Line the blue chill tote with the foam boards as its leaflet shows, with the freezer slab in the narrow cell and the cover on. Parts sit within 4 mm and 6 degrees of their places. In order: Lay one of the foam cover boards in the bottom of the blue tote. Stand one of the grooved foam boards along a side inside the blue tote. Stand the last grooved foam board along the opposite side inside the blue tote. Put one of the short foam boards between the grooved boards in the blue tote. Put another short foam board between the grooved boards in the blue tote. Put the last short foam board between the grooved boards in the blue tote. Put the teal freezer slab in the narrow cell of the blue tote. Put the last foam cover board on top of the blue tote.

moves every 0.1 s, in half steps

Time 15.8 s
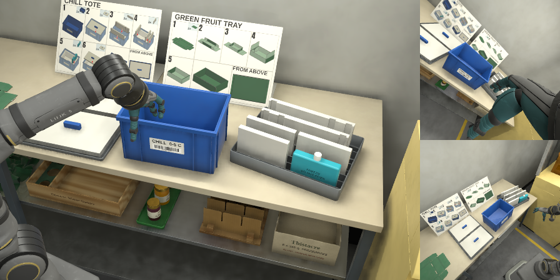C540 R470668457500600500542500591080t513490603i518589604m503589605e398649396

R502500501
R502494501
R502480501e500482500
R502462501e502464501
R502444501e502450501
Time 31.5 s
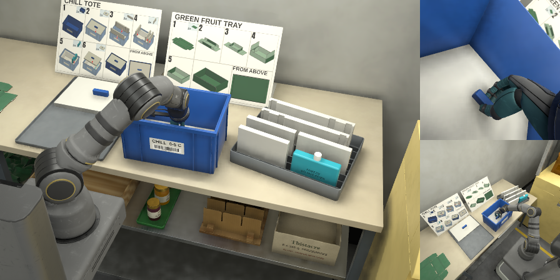C540 R478752550494598483514518597011t514529604i519553604m504552603e464657469

R500502500
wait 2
Rt500509497i500495499m500495498
Rt500499500i500499500m500499500
Ri500501500m500501500
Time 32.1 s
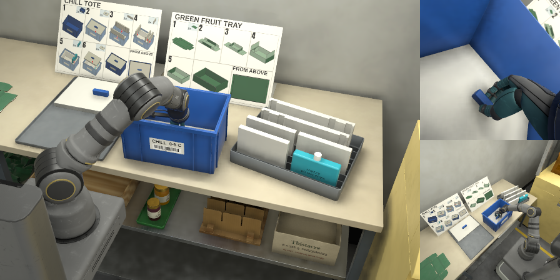C540 R478752550494598483514518597013t514527604i519554605m504553603e464657469

Rt500499500i500502500m500502500
Rt500499500i500503500m500503500
Rt500498500i500503500m500503500
Rt499489500i500508500m500509501
Ri499507500
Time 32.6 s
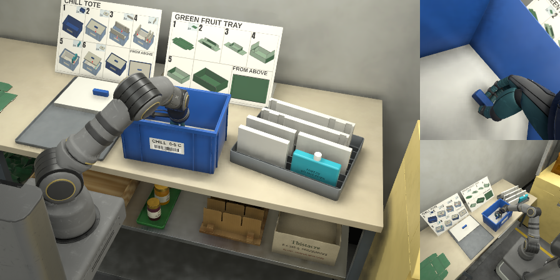C540 R478752550494598483514518597021t514524605i519558605m504557603e464657469

Ri499504501m500505502
Rt499496500i499501500m500502501
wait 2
Ri500501500
hold
R500494500
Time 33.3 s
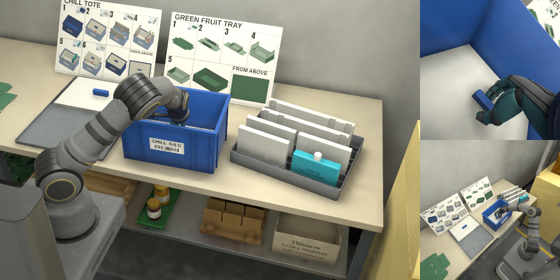C540 R478752550494598483514518597035t513515605i518563605m504563605e464657469

R500484500
R500456500e497486482
R500420500e488474469
R503384499
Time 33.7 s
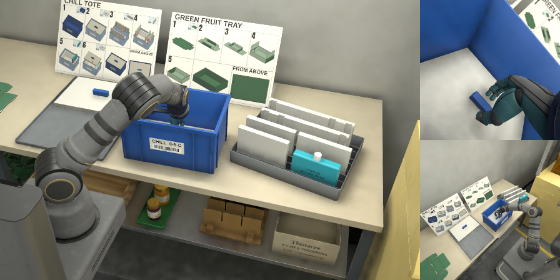C540 R477746550494598483514518597035t513515605i518563605m504563605e464655466

R500360500
R500346500
R500340500
R521358508505504499500
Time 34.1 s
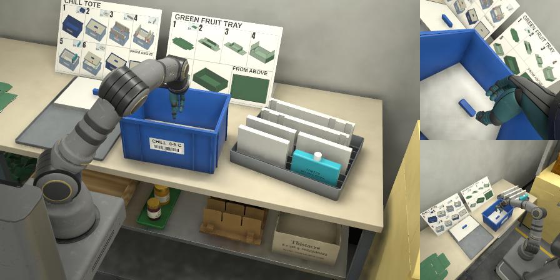C540 R478722550494598483515518597035t513515605i518563605m504563605e458647460

R556392523519512495500
R594434538534522490500
R621468550544528485500
R636488557549532481500
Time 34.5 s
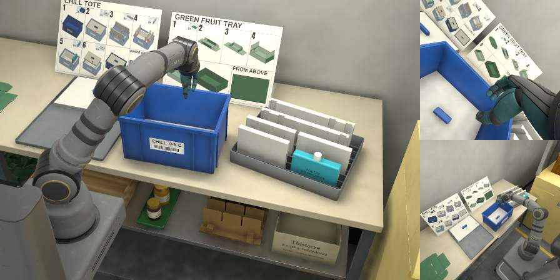C540 R490708555498600498524502597035t513515605i518563605m504563605e458647459

R644496559551534477500
R634500553548532478500
R610502546542526481500
R576502532530518485500
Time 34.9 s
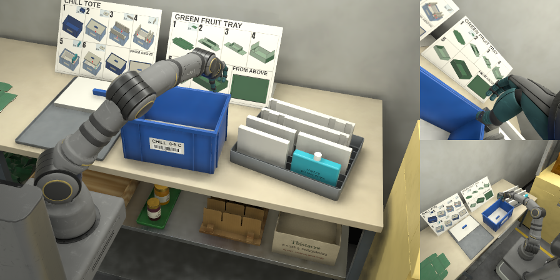C540 R512707565510597524540474588035t513515605i518563605m504563605e463652462

R542502519
hold
hold
hold
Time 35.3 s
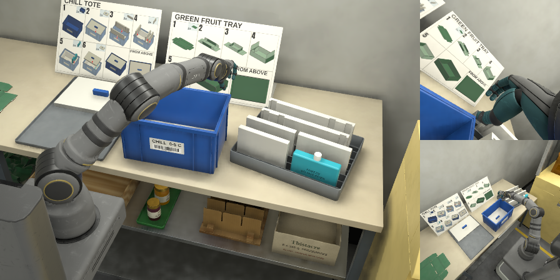C540 R517707568515594530542466584035t513515605i518563605m504563605e464654464

hold
B501497500
B502489500
B504477500
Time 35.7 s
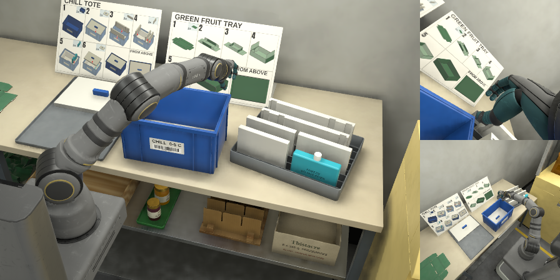C540 R518707568515594530542466584035t513515605i518563605m504563605e465654464

B506464500
R507502500 B508454499
B509445499
B510439499
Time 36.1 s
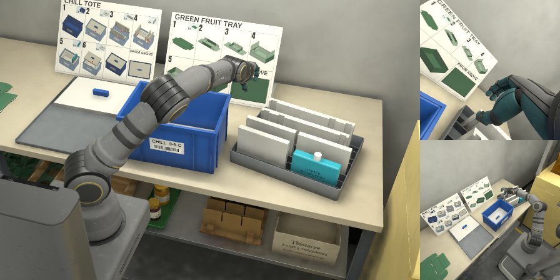C540 R538707566515594530542466584035t513515605i518563605m504563605e484654463

B511436499
B512436499
B511437500
B510441500
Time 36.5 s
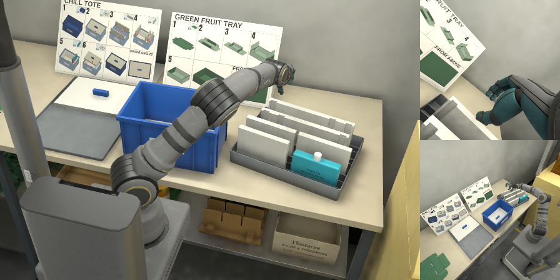C540 R566708564515594530542466584035t513515605i518563605m504563605e511654461

B509448499
B507458499
B505469500
B503481500
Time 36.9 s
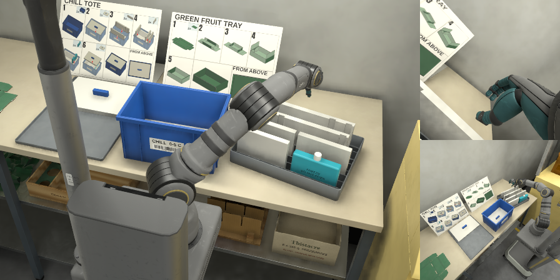C540 R585708562515594530543466584035t513515605i518563605m504563605e530654459

hold
hold
hold
hold
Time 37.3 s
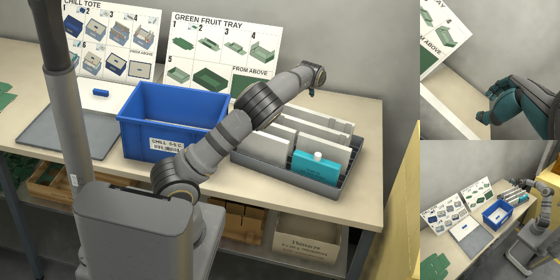C540 R586707562515594530542466584035t513515605i518563605m504563605e532654459

hold
hold
hold
R500516500
R499536502
